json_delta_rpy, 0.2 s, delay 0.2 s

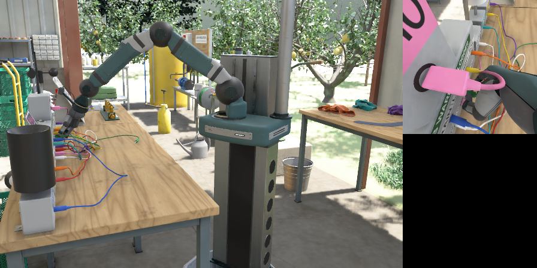R 482 -534 97, 72 2 -69, -51 -66 -55, 0, tips 17 37 107, 18 58 109, 7 46 62. Base. Camera 1286 722 482, -79 -55 -25, -57 82 1

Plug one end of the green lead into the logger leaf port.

{"arm": {"position": {"x": 2.5, "y": -0.6, "z": -0.6}, "rotation": {"roll": -0.1, "pitch": -0.1, "yaw": 0.3}}, "base": {"forward": -0.1, "left": 0.0, "turn_left": 0.1}}
